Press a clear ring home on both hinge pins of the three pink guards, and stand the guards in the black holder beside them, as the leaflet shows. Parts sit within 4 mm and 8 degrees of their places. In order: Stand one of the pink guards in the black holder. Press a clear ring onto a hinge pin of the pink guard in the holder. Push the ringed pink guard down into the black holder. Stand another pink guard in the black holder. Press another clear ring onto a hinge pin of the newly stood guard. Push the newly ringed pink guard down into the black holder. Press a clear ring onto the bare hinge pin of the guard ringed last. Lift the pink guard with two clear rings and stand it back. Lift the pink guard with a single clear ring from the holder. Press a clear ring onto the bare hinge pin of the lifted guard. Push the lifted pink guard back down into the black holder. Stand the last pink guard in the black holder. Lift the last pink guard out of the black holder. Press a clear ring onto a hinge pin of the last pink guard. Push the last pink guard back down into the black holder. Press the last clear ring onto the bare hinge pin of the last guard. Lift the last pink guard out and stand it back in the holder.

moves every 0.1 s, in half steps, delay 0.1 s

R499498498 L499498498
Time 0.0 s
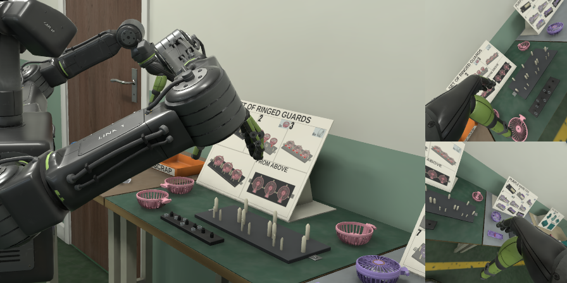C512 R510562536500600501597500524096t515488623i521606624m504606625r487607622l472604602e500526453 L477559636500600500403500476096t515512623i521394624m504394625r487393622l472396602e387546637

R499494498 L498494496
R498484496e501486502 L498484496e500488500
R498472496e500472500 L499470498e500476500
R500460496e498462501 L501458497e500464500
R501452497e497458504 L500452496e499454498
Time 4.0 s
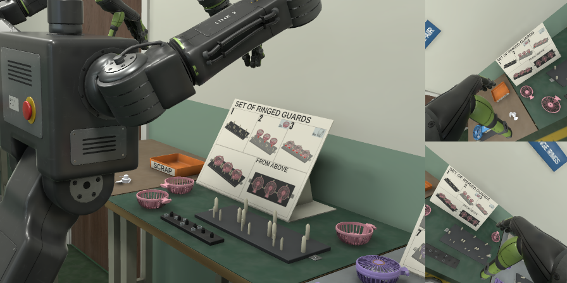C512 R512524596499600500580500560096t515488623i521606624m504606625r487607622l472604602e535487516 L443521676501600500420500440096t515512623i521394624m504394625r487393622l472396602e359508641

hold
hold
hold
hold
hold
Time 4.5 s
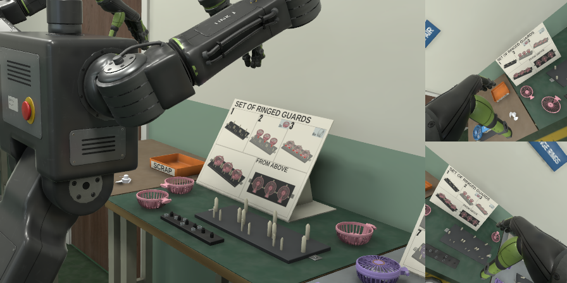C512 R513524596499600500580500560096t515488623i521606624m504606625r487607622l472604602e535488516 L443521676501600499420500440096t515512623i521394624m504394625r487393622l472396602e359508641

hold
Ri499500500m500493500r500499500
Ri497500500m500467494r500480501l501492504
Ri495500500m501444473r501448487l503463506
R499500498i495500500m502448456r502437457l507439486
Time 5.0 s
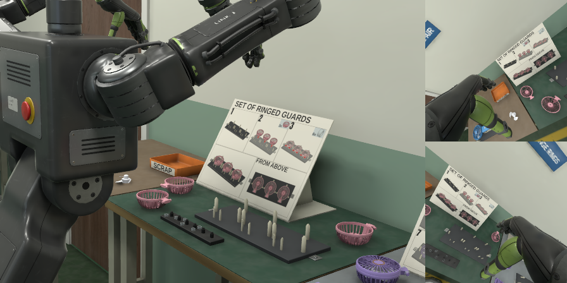C512 R513524596499600501580500560092t515488623i519606624m504585623r487595623l472600605e535488516 L443521676501600500420500440096t515512623i521394624m504394625r487393622l472396602e359508641

Rm501471460r502457447l507445457
Rr502485460l505472453
Rm501498492r501498486l501496471
Rm501499494r500500498l500500493
Rr500500498l500500498
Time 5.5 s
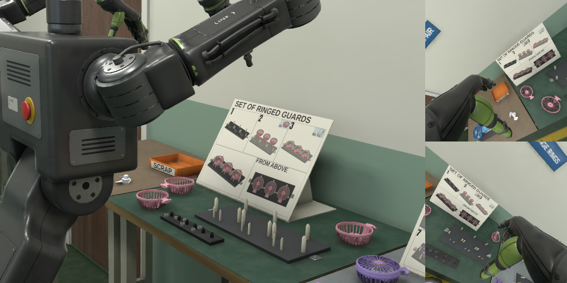C512 R512524596499600500580500560072t515488623i515605624m506544579r490540569l479538563e535488516 L443521676501600500420500440096t515512623i521394624m504394625r487393622l472396602e359508641

Rr500500498l500500498
Rr500500498l500500498
Rr500500498l500500499
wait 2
Li501500500r500511501l500502501
Li502500500m501500500r500542494l502524507
Lm502500500r502564467l506554496
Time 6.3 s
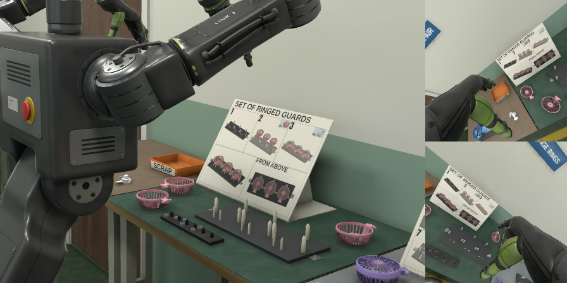C512 R512524596499600500580500560072t515488623i515605624m507543574r490540566l479538560e535488516 L443521676501600500420500440096t515512623i521394624m504394625r487395622l472396602e359508641

Li502500500r503552448l507562468
Lr502524454l504539454
Lr501504475l502512462
hold
Lr500500498
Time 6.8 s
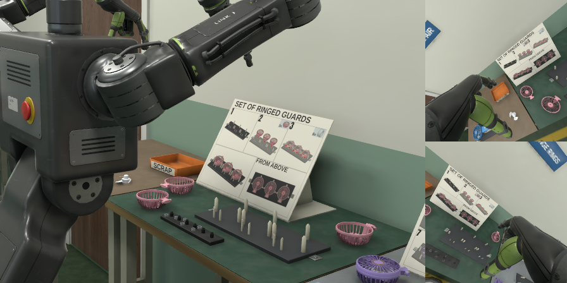C512 R512524596499600500580500560072t515488623i515605624m507543574r490540566l479538560e535488516 L443521676501600500420500440096t515512623i524395624m506394625r490460570l478461565e359508641

Lr500500498l500500498
hold
hold
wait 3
R495522498500480500500t500510501i500484501 L476506515492488502500
R488550502500460500500t500512501i500483498 L452514533484474504500
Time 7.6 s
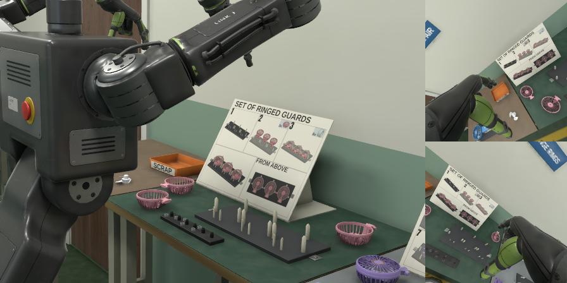C512 R512524596499600501579500561071t515488623i515605624m507543574r490540566l479538560e535488516 L442521676500600499421500439096t515512623i524395624m506394625r490460566l478461560e359508641

R484572504500444500500t500513501i500485496 L432518546478466505500
R481582506500434500500t500510497i501486483 L422522553474460507500
R478588505500430500500t500511491i501488485 L415524557473458508500
R478590505501428502500t501513483i501490489e528572480 L411526557473456508500
R480590504501426502500t501510485i501491497e523574483 L415530553475454509500
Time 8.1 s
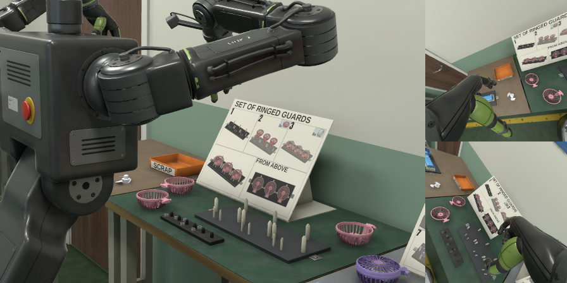C512 R507546598500600499533501594036t515509619i516577609m507543574r490540566l479538560e544504512 L423528690500597475446479418096t515512623i524395624m506394625r490460566l478461560e359516642

R480590504503426501500t501511490i501489499e518578488 L426538544476454511500
R478592505503426501500t501510497i501495500 L453556523483456514500
R478592505500428500500t501511499i501495500 L484574500489458517500e518576517
R479592507500428500500t499501499i500498499r500500499l500501499 L512588480495460521500e528600519
R481592506501426502500t499504498i501492497m500500498r500500497l501501498 L524594469500460521500e523592508
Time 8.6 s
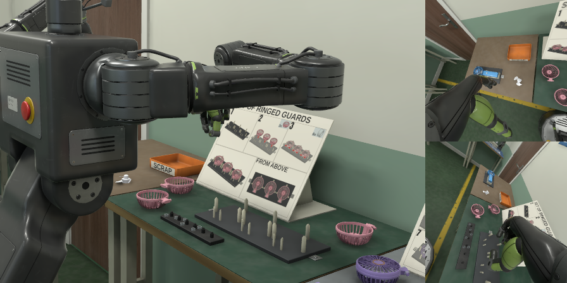C512 R501571601500600499466500594015t517525607i518567608m507543574r490540566l479539560e548524510 L411543696503591459486460409096t515512623i524395624m506394625r490460566l478461560e361526645

R480590504501426502500t500501500i500499500m499500500r500500499l501500500 L534590459504468516500e512574498
R478590505502426499500m500500501r500500501l500500501 L544580451507476512500e512556496
R478590505502426499500t501502501l500500501 L556570445511484508500e509544495
R478590505502426499500t501506498i501495498m500500499r500500499l500500499 L565562440515492503500e512538496
R481586506502430499500t501502500i500501500m500501500r500501500l501500500 L570558437517496502500
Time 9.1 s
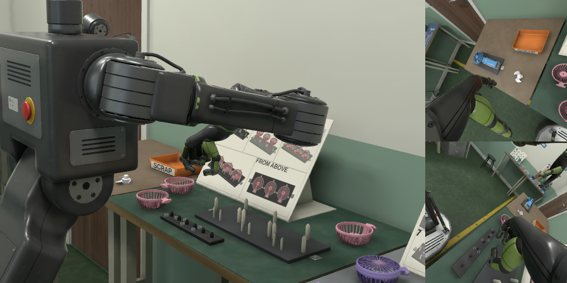C512 R496596603500600499414500551011t517527607i518565607m506543574r490540566l479539560e543542520 L423566685502594466513466407096t515512623i524395624m506394625r490460566l478461560e365545645

R482578505503436501500r500501500 L570556437516496500500
R489566501501448502500t500498501m500500501r500500501l500500501 L570556437516496500500
R495550498502462499500 L570556437518496499500
R497528499502480499500 L570556437518496499500e549536507
L570556437516496500500e551516515
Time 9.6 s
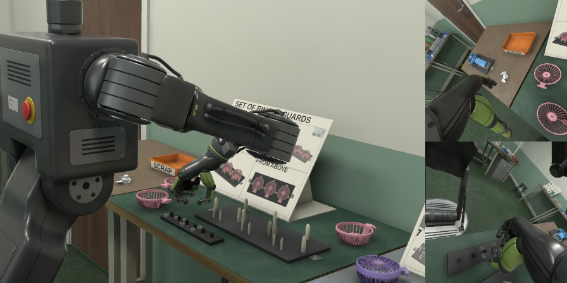C512 R492615604499600500400499506011t518529606i518565607m506543574r490540566l479539560e532554533 L442582669501598482518482403096t515512623i524395624m506394625r490460566l478461560e373555645

L566554442514496501500e554502521
L563554443514496501500e560496522
L556554447513494500500e563490520
L550556453512492501500e571488518
R500498496500498500500 L536556465508488502500e561496512
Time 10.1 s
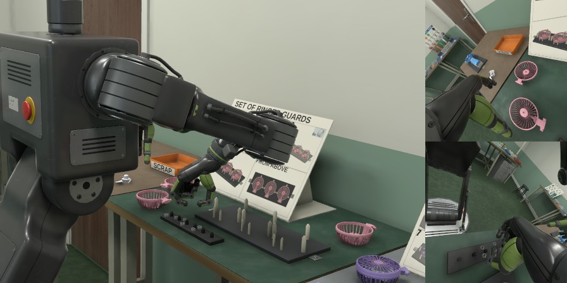C512 R493615604499600500400499505011t518528606i518565607m506543574r490540566l479539560e531555534 L460597656500600497522497403096t515512623i524395624m506394625r490460566l478461560e389557650

L518550479505484502500e543506504
R499496498 L503534489502486499500e520508498
hold
L498500496
hold
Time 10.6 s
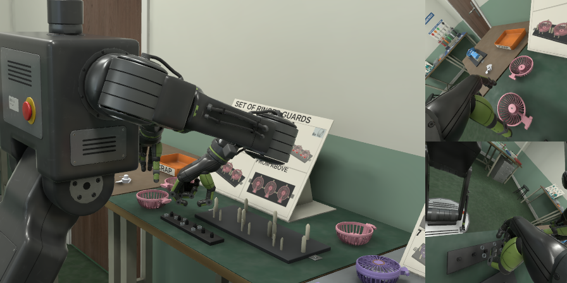C512 R493615604499600500400499504011t518528606i518565607m506543574r490540566l479539560e531555534 L463606652500600500532500405096t515512623i524395624m506394625r490460566l478461560e399557652

hold
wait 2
R502498495 L500496496
hold
L500496496
hold
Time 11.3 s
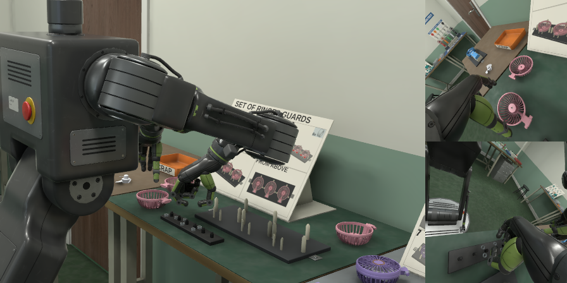C512 R493615604499600500400499504011t518528606i518565607m506543574r490540566l479539560e532555534 L463606652500600500532500405096t515512623i524395624m506394625r490460566l478461560e399557652

hold
R500518496499502498500 L503520496e506502499
R501540493 L505544497500498500500
R501548493 L505554497
R501546493502502499500 L504554498
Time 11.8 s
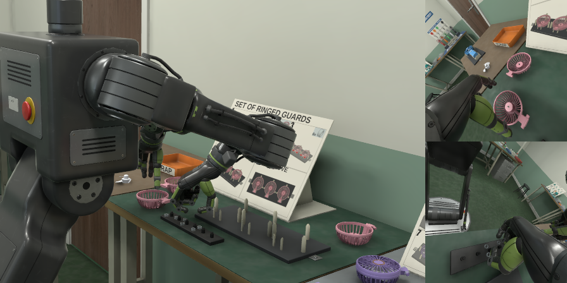C512 R493621603500600499400500505011t518528606i518565607m506543574r490540566l479539560e531557534 L464613652500600500532500405096t515512623i524395624m506394625r490460566l478461560e400558651

R501538493 L501544497500500500500
R502528495 L500532496
R499514498 L500516496
R499504498 L499504498
hold
